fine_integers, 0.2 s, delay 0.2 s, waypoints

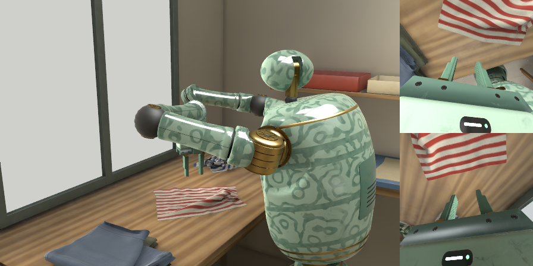R 635 -195 193, 0 0 -100, 75 67 0, 44. L 446 78 186, -1 0 -100, -59 -81 0, 42. Base. Camera -345 1243 685, 53 -81 -25, -84 -55 -1
63536,-19464,19304,12835,28659,49,4398,44575,7767,18556,-29851,9783,110,4200,0,0,0

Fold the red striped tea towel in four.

63532,-19450,19303,12836,28661,58,4398,44872,2812,17945,-30067,9192,85,4200,-5,-6,0
